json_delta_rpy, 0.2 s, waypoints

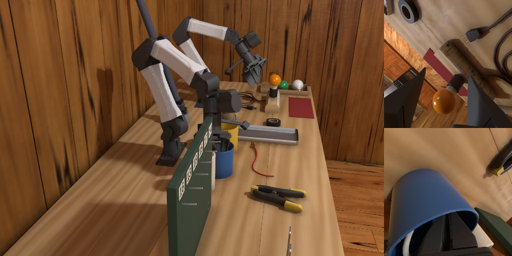R 265 -411 54, 12 -45 -88, 75 -55 38, 1. L 307 252 122, 60 -20 -78, -35 80 -48, 75. Camera 414 -1474 613, -21 90 -39, 97 23 0

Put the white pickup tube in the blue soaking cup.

{"right": {"position": {"x": -0.1, "y": 0.1, "z": 0.0}, "rotation": {"roll": -0.2, "pitch": 0.1, "yaw": 0.0}, "grip": 0.19}, "left": {"position": {"x": 0.0, "y": -0.1, "z": 0.0}}}
